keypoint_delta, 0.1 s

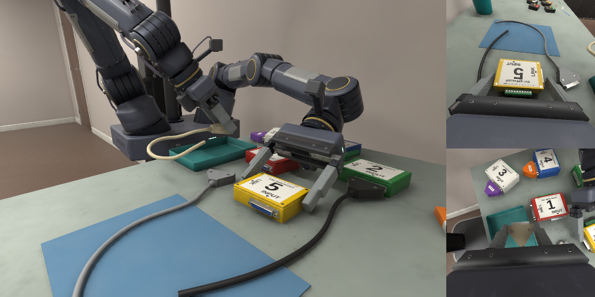R -1 126 569, 55 81 23, 41 -2 -91, 54. L 80 186 372, -64 53 -55, -65 -1 76, 110. Camera 1007, -1 31 95, 100 2 0

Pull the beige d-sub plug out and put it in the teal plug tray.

R508523533507501488496501504 L499500500500501497502499499
